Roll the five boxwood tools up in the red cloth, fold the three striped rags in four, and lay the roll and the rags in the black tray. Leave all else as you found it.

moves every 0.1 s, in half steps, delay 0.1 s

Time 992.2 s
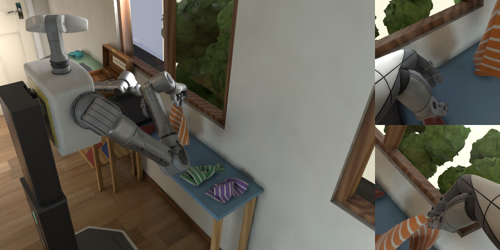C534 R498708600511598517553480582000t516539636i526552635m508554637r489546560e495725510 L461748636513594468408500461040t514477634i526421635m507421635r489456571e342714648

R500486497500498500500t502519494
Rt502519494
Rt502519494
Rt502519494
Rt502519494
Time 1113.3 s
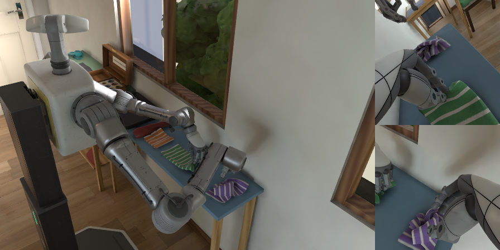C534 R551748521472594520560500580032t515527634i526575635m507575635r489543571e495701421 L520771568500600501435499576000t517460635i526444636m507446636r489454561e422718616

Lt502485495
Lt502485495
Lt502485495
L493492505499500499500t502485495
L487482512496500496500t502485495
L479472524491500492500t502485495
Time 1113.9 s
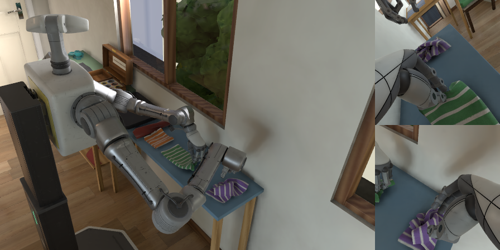C534 R551748521472594520560500580032t515527634i526575635m507575635r489543571e495701421 L519770569500600500435500576000t517460635i526444636m507446636r489453561e422717617

L471466533490500491500t502485495
L467468537490500491500t502485495
L467474535488500492500t502485495
L468482533490500494500t502485495
L468486533490500494500t502485495
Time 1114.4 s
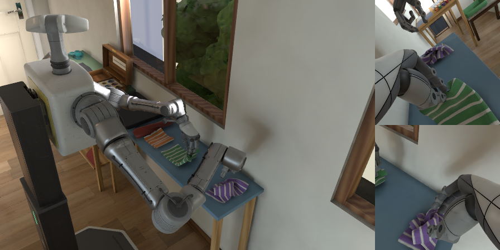C534 R551748521472594520560500580032t515527634i526575635m507575635r489543571e495701421 L512763577508599491435512575000t517460635i526444636m507446636r489453561e411720626

L467488535491500492500t502485495
L465492536493500493500t502485495
L467496537493500493500t502485495
L468502536490502494500t502485495
L468508536490502494500t502485495
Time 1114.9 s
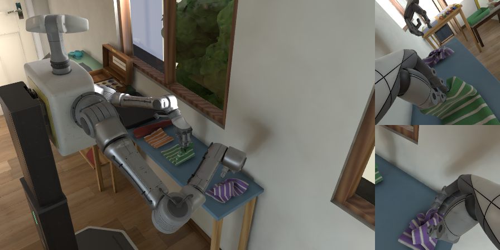C534 R551748521472594520560500580032t515527634i526575635m507575635r489543571e495701421 L505761585515598484436522574000t517460635i526444636m507446636r489453561e399722633

L467512535491502492500t502485495
L468516533491502492500t502485495
L471518530493502493500t502485495
L473520530493502496500t502485495
L475522526493500496500t502485495
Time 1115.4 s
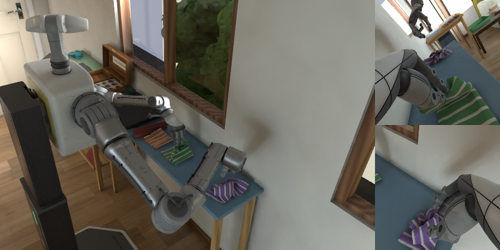C534 R551748521472594520560500580032t515527634i526575635m507575635r489543571e495701421 L497765594521595476439532573000t517460635i526444636m507446636r489453561e388723637

L476526524494500495500t502485495
L477528523496500496500t502485495
L480526520497500497500t502485495
L484518515t502485495
L489512509499500499500t502485495
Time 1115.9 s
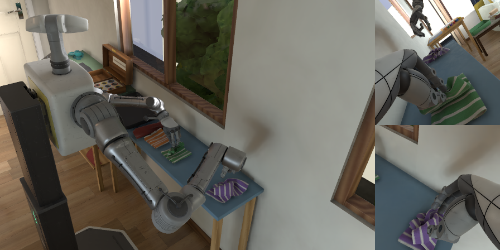C534 R551748521472594520560500580032t515527634i526575635m507575635r489543571e495701421 L492772599524593472440537571000t517459635i526444636m507446636r489453561e381725638

L495504503t502485495
Lt502485495
Lt502485495
Lt502485495
Lt502485495
Lt502485495
L496502502t502485495
L495506506t502485495
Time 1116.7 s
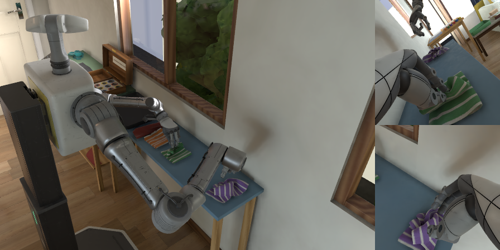C534 R551748521472594520560500580032t515527634i526575635m507575635r489543571e495701421 L492773600524593471441537571000t517459635i526444636m507446636r489453561e380726637

L493508507t502485495
L492508506t502485495
Lt502485495
Lt502485495
Lt502485495
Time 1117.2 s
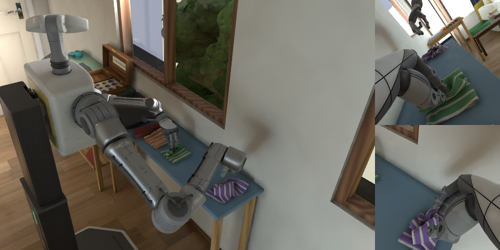C534 R551748521472594520560500580032t515527634i526575635m507575635r489543571e495701421 L491775601524593471441538571000t517459635i526444636m507446636r489453561e379726637

Lt502485495
Lt502485495
L499498501501500501500t501491497i499502499m500501498r500501502
Lt499503499i500490500m500490499r500502506
L497496500504500504500t498512500i499489499m500483500r500502507
L497496500506500505500t498515500i500484500m500482500r500501506
L497496500509500505500t498511500i500489500m500489500r500501506
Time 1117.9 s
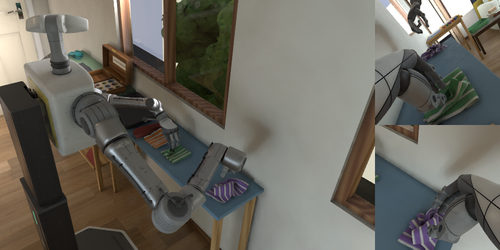C534 R551748521472594520560500580032t515527634i526575635m507575635r489543571e495701421 L491775601522594473440534572015t516465634i525435635m507433636r489456567e379726638

L499496499510500506500t499504500r500501504
L499494499509500508500
L499494499509500508500
L499494499510500509500
L500492497510500509500
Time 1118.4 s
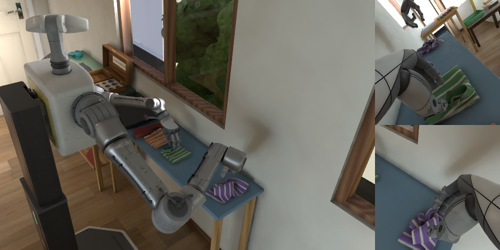C534 R551748521472594520560500580032t515527634i526575635m507575635r489543571e495701421 L490774601516597481438524574030t515473635i526427636m507426635r489457572e382724639

L500490494512500511500
L500488497515500510500
L500488497515500510500
L500488497513500509500
L500490497509500508500
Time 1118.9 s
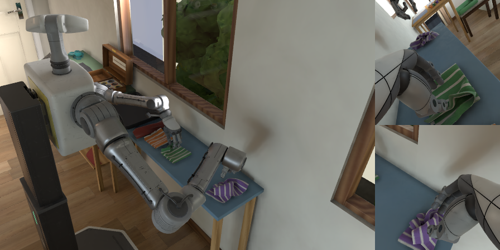C534 R551748521472594520560500580032t515527634i526575635m507575635r489543571e495701421 L491772601506600493436509576030t515473635i526427636m507426635r489457572e387721641

L499494499507500507500
hold
hold
L497498500
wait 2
B500493500
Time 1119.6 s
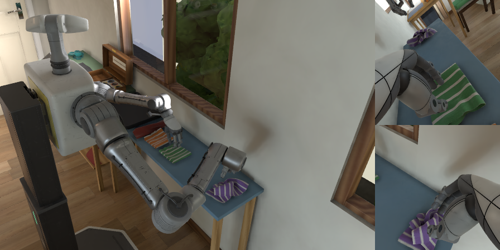C534 R551748521472594520560500580032t515527634i526575635m507575635r489543571e495701421 L491771601502600497436503577030t515473635i526427636m507426635r489457572e390719641

B500481500
B500467500
B500456500
B500447500
B500443500
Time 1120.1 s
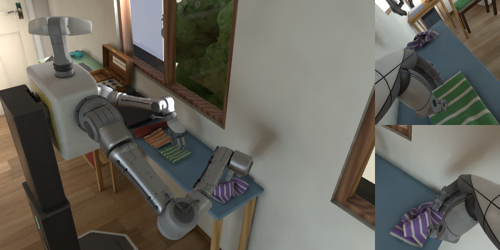C534 R558747512473594520560500580032t515527634i526575635m507575635r489543571e502701412 L498771592502600497436504577030t515473635i526427636m507426635r489457572e397719631

B500444499
B500450499
B500458500
B500470500
B500485500
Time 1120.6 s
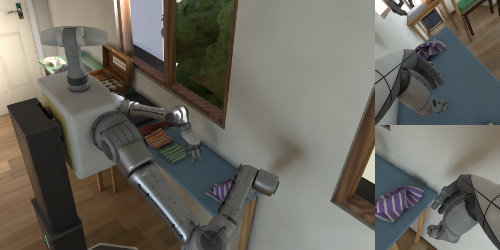C534 R575748489472594521560500580032t515527634i526575635m507575635r489543571e519701390 L515771569502600498436503577030t515473635i526427636m507426635r489457572e414719610

hold
hold
hold
hold
hold
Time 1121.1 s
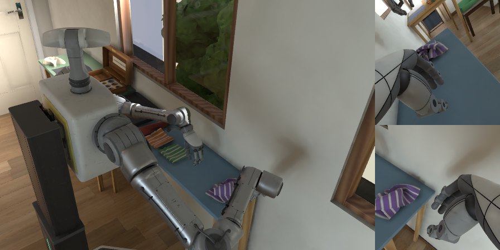C534 R577747488473594520560500580032t515527634i526575635m507575635r489543571e521701387 L517771568502600497436504577030t515473635i526427636m507426635r489457572e416719607

hold
hold
hold
hold
hold
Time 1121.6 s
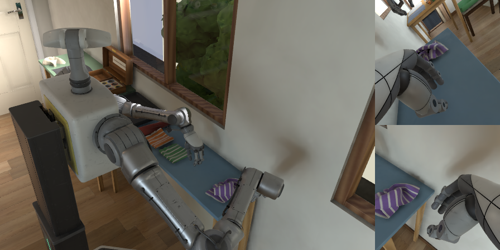C534 R577748487472594520560500580032t515527634i526575635m507575635r489543571e521701387 L517771567502600497436503577030t515473635i526427636m507426635r489457572e416719607

hold
hold
hold
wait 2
L497498497500498500500t500501500i500499500
L498496493499496499500t499504500i500496500m500496500
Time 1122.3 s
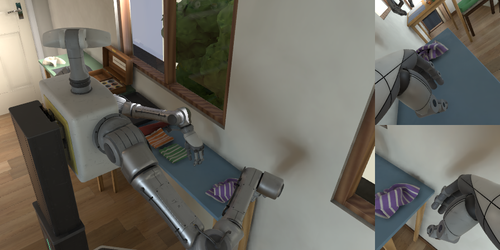C534 R577748487472594520560500580032t515527634i526575635m507575635r489543571e521701387 L517771567502600497436503577030t515473635i526427636m507426635r489457572e416719607

L496496486498492496500t499507500i500492500m500492500
L496496480498486496500t498510500i500490500m500490500
L496494475497482495500t498511500i500489500m500489500
L497492470497480495500t498511499i500489500m500489500
L497492468495478493500t498511499i500489500m500489500
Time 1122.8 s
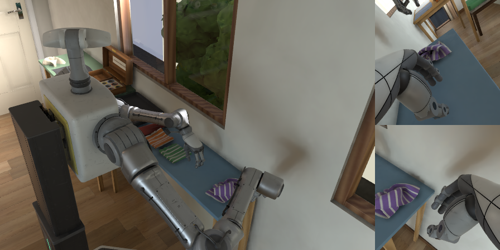C534 R577748487472594520560500580032t515527634i526575635m507575635r489543571e521701387 L517770563505600496429506570051t513483635i526416636m507415635r489457572e413723604

L496494465495474493500t498511500i500489500m500490500
L496496462495472493500t499507500m500493500
L497494458495472490500
L497494458495472490500
L498494460495470490500
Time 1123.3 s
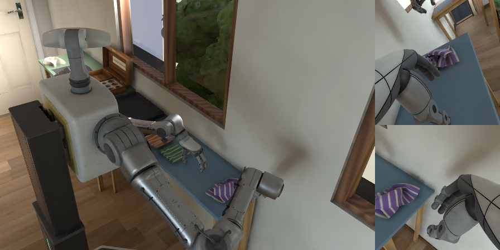C534 R577748487472594520560500580032t515527634i526575635m507575635r489543571e521701387 L518769553512599494415514551078t511496634i526401636m507402635r489457572e407733593

L499494462497470492500
L499496462497470492500
L501498463497472492500
L501498466497474492500
L502500470498474490500e487522433
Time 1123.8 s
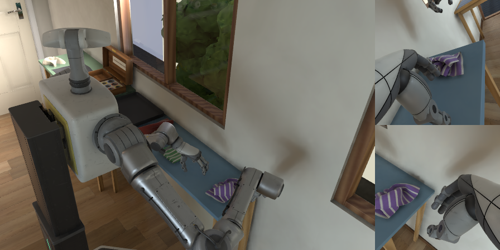C534 R577748487472594520560500580032t515527634i526575635m507575635r489543571e521701387 L518768543521598494406522526078t511496634i526401636m507401635r489457572e402745573

L502502470499474492500e490516445
L502502470501472490500e491514447
L505502467502470489500e492514440
L505504464501468487500e493512432
L506504466502468486500e496510432
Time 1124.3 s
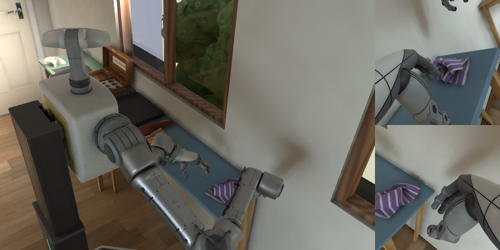C534 R577748487472594520560500580032t515527634i526575635m507575635r489543571e521701388 L520768535530595500405530502078t511496634i526401636m507401635r489457572e399749557

L505504467503468487500e499506435
L505506467503468487500e503502439
L505506467503468487500e508500449
L507508468505470488500e515498459
L505508473505472488500e521498473
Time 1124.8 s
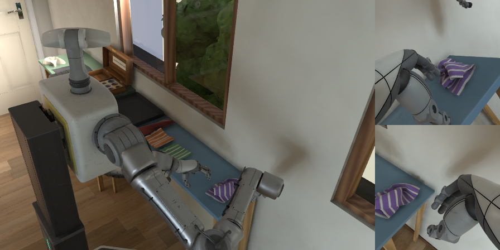C534 R577748487472594520560500580032t515527634i526575635m507575635r489543571e521701388 L523769527539591512412541476079t511496634i526401636m507401635r489457572e399751541

L506508476504476490500e526496486
L504508480502478491500e526496489
L505508483501482493500e525494490
L503510487502488494500e522496496
L501512493501494496500e517496505
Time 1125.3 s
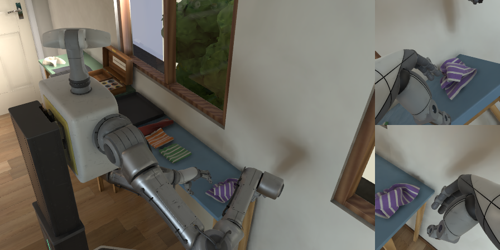C534 R577748487472594520560500580032t515527634i526575635m507575635r489543571e521701388 L525772521543587523423549459079t511496634i526401636m507401635r489457572e404750536

L498518496e515498513
L499524499500498500500e515498519
L499532501e520496526
L500538500e523494531
L501536501e526492534
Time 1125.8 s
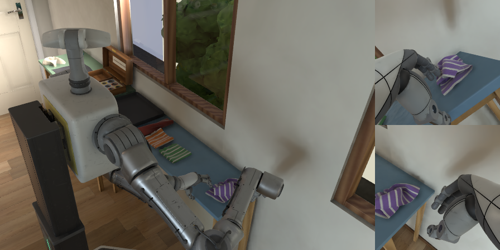C534 R577748487472594520560500580032t515527634i526575635m507575635r489543571e521701388 L526778520543586526425550457079t511496634i526401636m507401635r489457572e408749540

L501532501e526492531
L501524501e523494526
L500518503e518494519
L503514503
L503512503
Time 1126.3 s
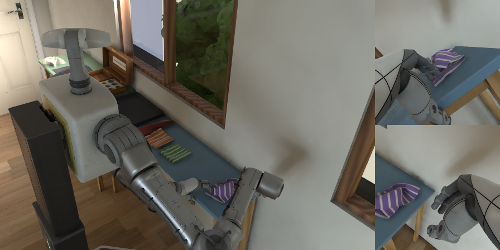C534 R577748487472594520560500580032t515527634i526575635m507575635r489543571e521701388 L527786520543586526425550457079t511496634i526401636m507401635r489457572e414748547

L504508501e512496505
L503504503e515496510
L500502503i500501500e510496509
L499502501
hold
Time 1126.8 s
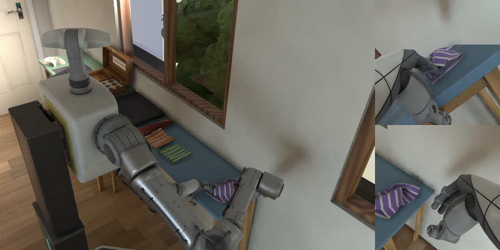C534 R577748487472594520560500580032t515527634i526575635m507575635r489543571e521701388 L528788521544586526425551457079t511496634i526400636m507401635r489457572e416747549

Lm500501500
hold
L497502500i500502500
L494502500500500500500
L491502498501500499500m500502501
L488502495500500497500i499503500
L487504494501500496500m500503500
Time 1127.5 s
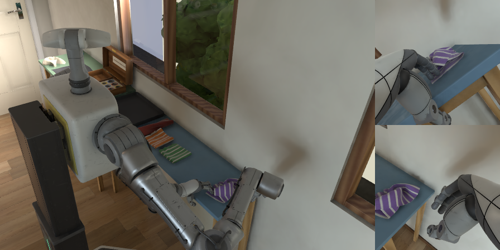C534 R577748487472594520560500580032t515527634i526575635m507575635r489543571e521701388 L527788521544586526426551457080t511496634i526400635m507400635r489457572e416747549

L483504493502498494500
L481504491504498496500i500503500m500504500
L480504490504498496500
L480506490502498494500
L480506490504498493500
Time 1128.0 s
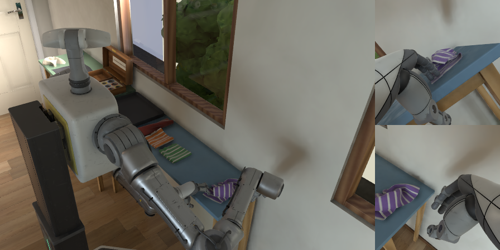C534 R577748487472594520560500580032t515527634i526575635m507575635r489543571e521701388 L524789519548583529429556458079t511496634i525402635m507401636r489457572e413748547

L477506490504498493500
L477506490504498493500i500502501
L477506490505498494500
L478506489505498494500
L480504490504498493500m500503499
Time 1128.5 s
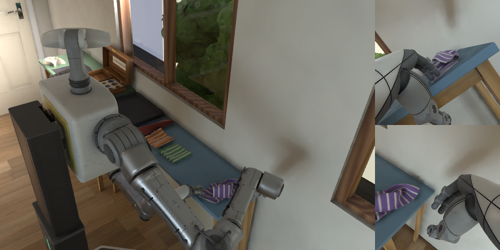C534 R577748487472594520560500580032t515527634i526575635m507575635r489543571e521701388 L519790516553578533434563459079t511496634i525401635m507401636r489457572e411748546

L481504491502498494500i500504500
L481504491504498496500
L481504491504500496500
L485504492501500496500m499502500
L488504495501498496500
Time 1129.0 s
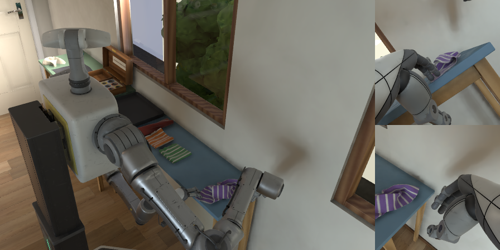C534 R577748487472594520560500580032t515527634i526575635m507575635r489543571e521701388 L515790514557573537438568461078t511496634i526401635m507402635r489457572e409749544

L490504496e508498499
Lm500502501e510496506
hold
hold
hold
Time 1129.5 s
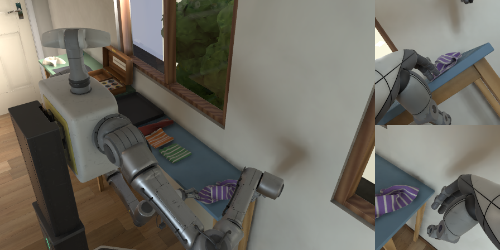C534 R577748487472594520560500580032t515527634i526575635m507575635r489543571e521701388 L514791513559571538440570461079t511496634i526401635m506401635r489457572e410749544

L497498500
L499492501
L500490503m501502500
L504490504
L507494507i500498500m500498500
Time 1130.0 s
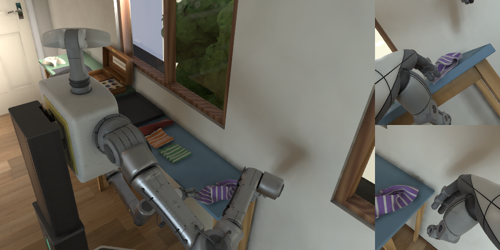C534 R577748487472594520560500580032t515527634i526575635m507575635r489543571e521701388 L514789513558572538440569460076t511496634i525404636m507403636r489457572e410749545

L509498508
L506502508
L503506505i500499500
L500508503
L497506500
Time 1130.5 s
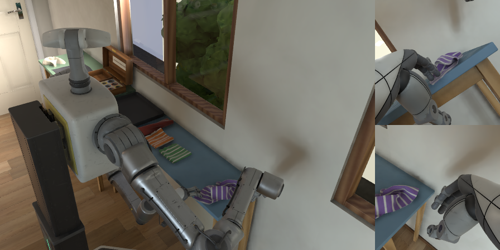C534 R577748487472594520560500580032t515527634i526575635m507575635r489543571e521701388 L516790515558572538440569460078t511496634i526402636m507401636r489457572e411748545

hold
L496502499
L494500498
L491500495m500502500
L490500494i500502500m500503500
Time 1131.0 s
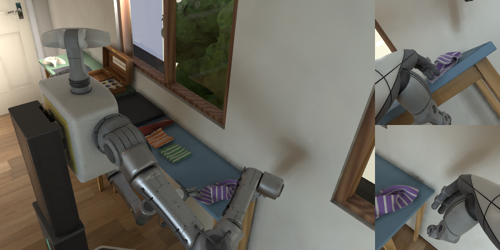C534 R577748487472594520560500580032t515527634i526575635m507575635r489543571e521701388 L516791514558572538440570460080t511496634i526400635m507399636r489457572e411748545

L488500492i500503500
L488500495m501504499
L490500496
hold
Li500503500m500503500
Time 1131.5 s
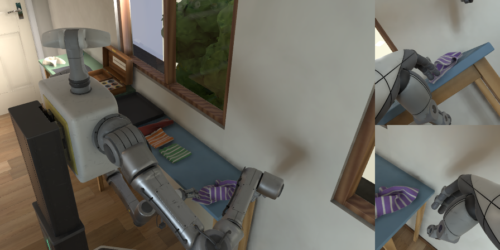C534 R577748487472594520560500580032t515527634i526575635m507575635r489543571e521701388 L514791513558572538440570461079t511496634i526401635m507401635r489457572e410749544

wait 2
L500498500t500497500i500505501m499505501
L501496501t501496500i500507501m499506501
L503494503t501496500
L502494504t501496500i500504500m500505500
L502494504t501496500i500503500m500505500
L503494503t501496500i500504500m500505500
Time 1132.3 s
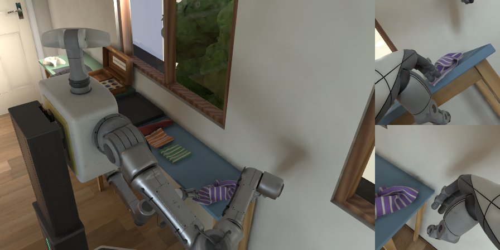C534 R577748487472594520560500580032t515527634i526575635m507575635r489543571e521701388 L515790513558572538440570461070t512492634i526406636m507406636r489457572e410749544

L503492503t501496500i500504500m500505500
L503492503t501496500i500504500m500505500
L502492504t501496500i500504500m500505500
L501492501t501496500i500505500m500505500
L501492501t501496500i500505500m500505500
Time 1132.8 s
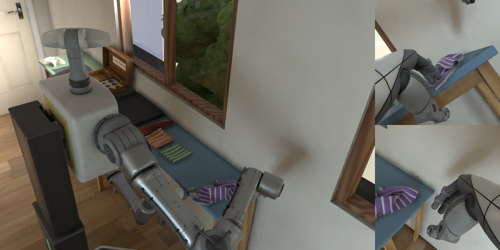C534 R577748487472594520560500580032t515527634i526575635m507575635r489543571e521701388 L516788514558572538440569460057t513486634i526412636m507413636r489457572e411749545

L503492503t501496500i500505500m500505500
L502492504t501496500i500506500m500505500
L502492504t501496501i500506500m500505500
L502492504i500506500m500505500
L503492503t501496500i500506500m500505500
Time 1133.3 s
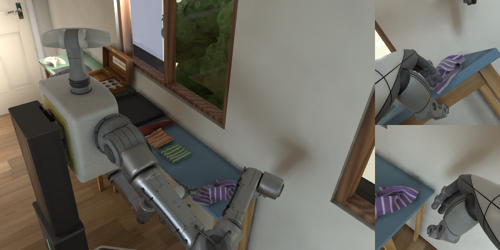C534 R577748487472594520560500580032t515527634i526575635m507575635r489543571e521701388 L517786515558572538440569460043t514480634i526421636m507421636r489457572e411748546

L501492501t501495500i500506500m500505500
L501492501t501495500i500506500m500505500
L502492504t501495500i500506500m500505500
L502492504t501495500i500506500m500505500
L502492504t501495500i500506500m500505500
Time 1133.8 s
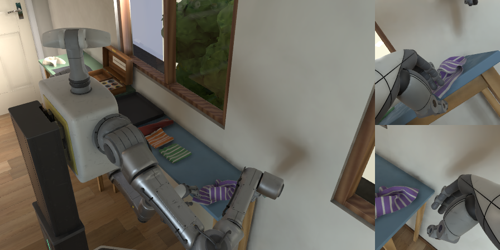C534 R577748487472594520560500580032t515527634i526575635m507575635r489543571e521701388 L518785515558572538440569461028t515473634i526430636m507429636r489457572e411748546

L503492503t501495500i500506500m500505500
L503492503t501495500i500507500m500506500
L501492501t501495500i500507500m500506500
L500492503t501495500i500507500m500506500
L500492503t501495500i500507499m500506500
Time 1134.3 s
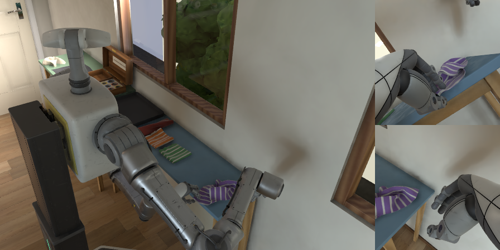C534 R577748487472594520560500580032t515527634i526575635m507575635r489543571e521701388 L519783516558572538440569460011t516466634i526440636m507437636r489457572e412748547

L500494503t501495500i500508499m500506500
Lt501495500m500506500
Lt501495500m500506499
Lt501494499
Lt501493499
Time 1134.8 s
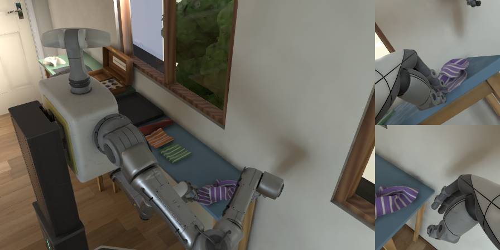C534 R577748487472594520560500580032t515527634i526575635m507575635r489543571e521701388 L520782516558572538440569460000t517461635i527448635m507446636r489457572e412748547

Lt501493498i498503499
Lt501489496i498505498m499505497r500500498
Lt502485495i497507497m499508496r500500497
Lt502485495r500500497
Lt502486496r500500497
Lt501486496r500500497
Lt501486496r500500497
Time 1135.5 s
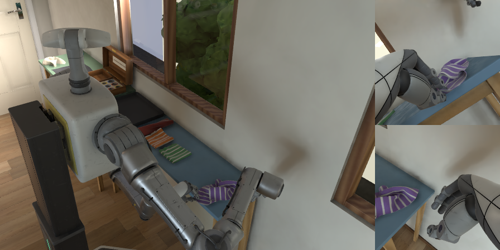C534 R577748487472594520560500580032t515527634i526575635m507575635r489543571e521701388 L520782516558572538440569461000t517459635i526446635m507447636r490457568e412748547

L499496501t501486496r500500497
L499492501499500501500t501486496i497509497r500499497e506498508
L500484506497502503500t501487495r500499497
L502476507498502506500t501487495r500499497
L502470510498502506500t501486495
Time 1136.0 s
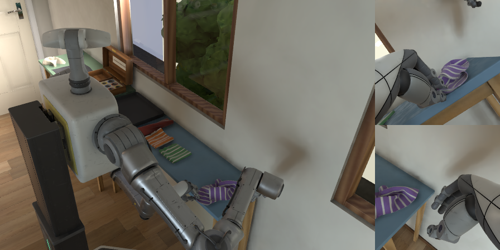C534 R577748487472594520560500580032t515527634i526575635m507575635r489543571e521701388 L520781517558573537439568460000t517458635i526446636m506448635r489456563e413748549

L502468510496502507500t502486495r500499498
L504468511495502506500t502486495r499498499
L505468515495504506500t502486495
L505466518495504509500t502486495
L507462519495506509500t502486495
